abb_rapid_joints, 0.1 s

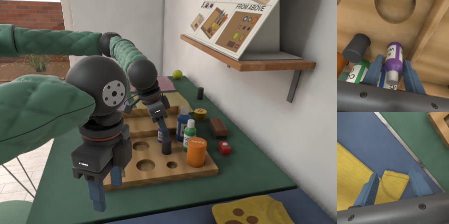R joints 98 88 -89 120 -86 97 -117, 574 -554 131, 0 0 -100, 50 86 0, 54. L joints 88 5 -89 92 68 -90 86, 758 -247 64, 34 0 -94, 1 100 0, 37. Torso joints 525. Base. Camera 587 -893 460, 24 86 -44, 97 -25 4
T_ROB_R: MoveAbsJ [97.5,87.9,-89.2,120.1,-86.3,96.8,-117.4], vmax, fine, tool0;
T_ROB_R: g_MoveTo 53.9;
T_ROB_L: MoveAbsJ [88.1,5.3,-88.6,92.0,67.7,-89.5,86.2], vmax, fine, tool0;
T_ROB_L: g_MoveTo 37.0;
Set_torso [525.3];
Set_base [0.0,0.0,0.0];

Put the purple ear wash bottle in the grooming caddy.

T_ROB_L: MoveAbsJ [88.2,5.3,-88.5,92.2,67.8,-89.7,86.3], vmax, fine, tool0;
